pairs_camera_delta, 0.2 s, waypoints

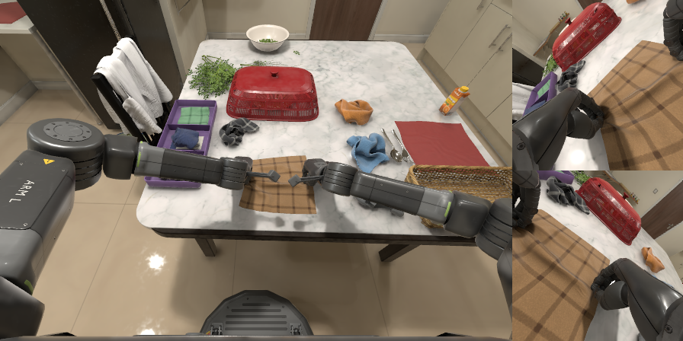R 172 41 753, -1 55 84, -8 -83 55, 0, tips 15 49 120, 22 54 124, 4 53 123, -12 52 122, -28 54 109. L -33 36 755, 1 58 82, -9 81 -58, 0, tips 16 -47 121, 21 -58 126, 4 -54 124, -12 -51 121, -28 -53 109. Base. Head 0 52. Camera 642, 0 -60 -80

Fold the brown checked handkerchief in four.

R: position x=+0 y=+0 z=+0 rotation rx=+0.0 ry=+0.0 rz=+0.0 thumb thumb_x=+0 thumb_y=-6 thumb_z=+4 index index_x=-1 index_y=-2 index_z=+1 middle middle_x=+0 middle_y=-1 middle_z=+2 ring ring_x=+0 ring_y=-5 ring_z=+0 little little_x=+0 little_y=-5 little_z=+0 | L: position x=+0 y=+0 z=+0 rotation rx=-0.1 ry=+0.0 rz=+0.0 thumb thumb_x=+3 thumb_y=-23 thumb_z=-12 index index_x=-2 index_y=+19 index_z=-8 middle middle_x=+0 middle_y=+6 middle_z=-3 ring ring_x=+0 ring_y=+0 ring_z=+0 little little_x=+0 little_y=+0 little_z=+0 | base forward=+0 left=+0 turn_left=+0.0 | head pan=-0.1 tilt=-0.1
